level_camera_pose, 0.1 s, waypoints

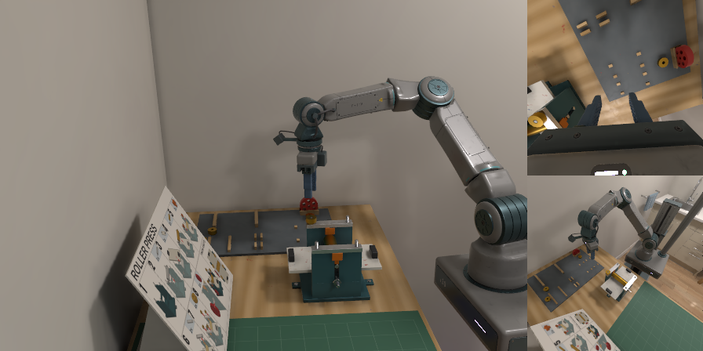R 106 585 1421, 1 100 0, 28 0 96, 46. Base. Camera 753, -1 35 94, 100 4 0
R527646605501600500528500596046 B500500500

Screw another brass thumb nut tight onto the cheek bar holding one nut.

R527650614501600500484500599046
